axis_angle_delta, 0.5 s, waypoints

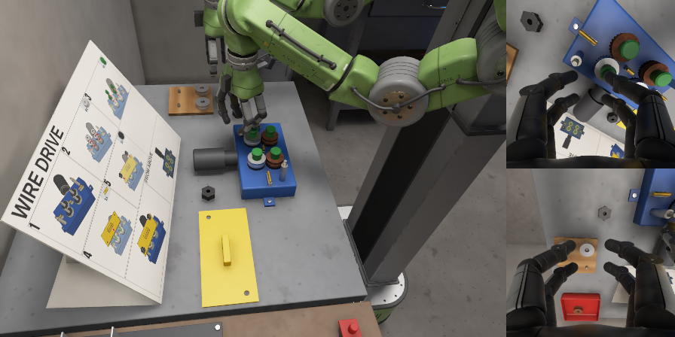R 452 -144 141, 0 0 -100, -6 100 0, 38, tips 18 -27 147, 18 27 147, -18 27 146, -18 -27 147. L 415 20 97, 0 0 -100, -56 83 0, 34, tips 19 25 146, 18 -25 147, -18 -24 147, -18 24 147. Base. Camera 498 650 635, -13 -66 -74, -99 13 6

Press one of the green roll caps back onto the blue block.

right position: 0.1 0.0 0.0; rotation: 0.37 0.93 -0.01 0.1; gripper: 3.8; index: 0.0 0.0 0.0; middle: 0.0 0.0 0.0; ring: 0.0 0.1 -0.1
left position: 0.0 0.1 -1.3; rotation: -0.75 -0.19 0.63 0.1; thumb: 0.0 0.1 0.0; index: 0.0 0.0 0.0; middle: 0.0 0.0 0.0; ring: 0.0 0.0 0.0
base: 0.0 0.0 0.0
